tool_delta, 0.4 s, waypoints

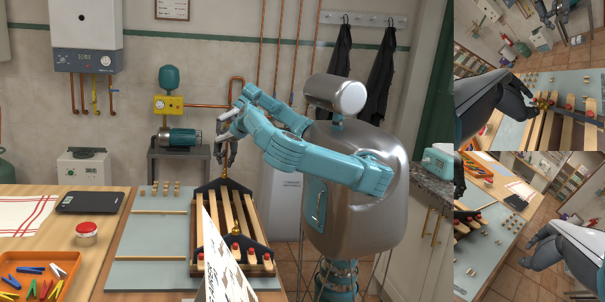R 21 438 1519, 2 98 -18, -100 0 -8, 11, tips 15 28 125, 16 66 125, 7 43 75. L 19 459 1279, 0 100 1, 80 0 -60, 13, tips 13 -27 124, 15 -66 125, 6 -43 74. Base. Camera 1516, 2 31 95, 100 -6 0

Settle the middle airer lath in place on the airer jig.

R501500500500500500499t500500500i500500500m500500500 L458560475499500473497t502498500i500501501m500500500 B500500500
